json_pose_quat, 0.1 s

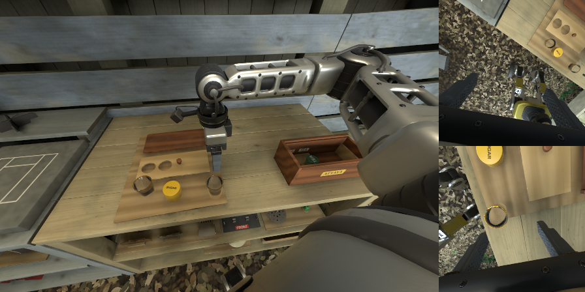R 380 -165 172, 0 0 -100, 95 -32 0, 82. L 361 259 506, 0 0 -100, 0 -100 0, 110. Base. Head -28 44. Camera 112 -39 495, 63 -34 -70, -47 -88 0
{"right": {"position": [0.380, -0.165, 0.172], "rotation": [0.001, 0.812, 0.583, -0.002], "gripper": 0.082}, "left": {"position": [0.361, 0.259, 0.506], "rotation": [0.000, -1.000, 0.000, 0.000], "gripper": 0.110}, "base": [0.000, 0.000, 0.000], "head": [-0.492, 0.769]}

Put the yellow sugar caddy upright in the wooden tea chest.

{"right": {"position": [0.394, -0.114, 0.172], "rotation": [0.001, 0.812, 0.584, 0.001]}, "left": {"position": [0.361, 0.258, 0.507]}}
